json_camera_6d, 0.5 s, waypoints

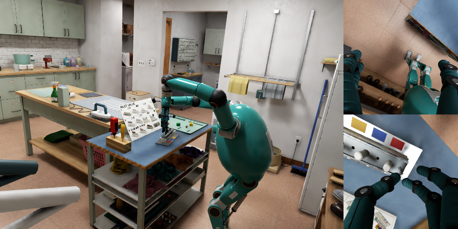R -59 124 1837, -4 96 28, 14 28 -95, 14, tips 0 -9 146, 12 35 146, -12 9 147. L -40 35 1375, -7 95 30, 3 -30 95, 126, tips 0 75 145, 12 -74 147, -12 -74 147. Base. Camera 1597, 7 -95 -29
{"right": {"position": [-0.059, 0.124, 1.837], "rotation": [0.989, 0.002, 0.145, 0.138, 0.284, -0.949], "gripper": 0.014, "thumb": [0.000, -0.009, 0.146], "index": [0.012, 0.035, 0.146], "middle": [-0.012, 0.009, 0.147]}, "left": {"position": [-0.040, 0.035, 1.375], "rotation": [-0.997, -0.076, 0.003, 0.025, -0.298, 0.954], "gripper": 0.126, "thumb": [0.000, 0.075, 0.145], "index": [0.012, -0.074, 0.147], "middle": [-0.012, -0.074, 0.147]}, "base": [0.000, 0.000, 0.000]}

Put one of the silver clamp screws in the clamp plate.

{"right": {"position": [-0.060, 0.120, 1.838], "rotation": [0.553, -0.206, 0.807, 0.830, 0.219, -0.513], "gripper": 0.013, "thumb": [0.000, -0.009, 0.145], "index": [0.012, 0.034, 0.146], "middle": [-0.012, 0.009, 0.147]}, "left": {"position": [-0.040, 0.035, 1.375], "rotation": [-0.997, -0.076, 0.003, 0.025, -0.299, 0.954], "gripper": 0.126, "thumb": [0.000, 0.075, 0.145], "index": [0.012, -0.074, 0.147], "middle": [-0.012, -0.074, 0.147]}, "base": [0.000, 0.000, 0.000]}
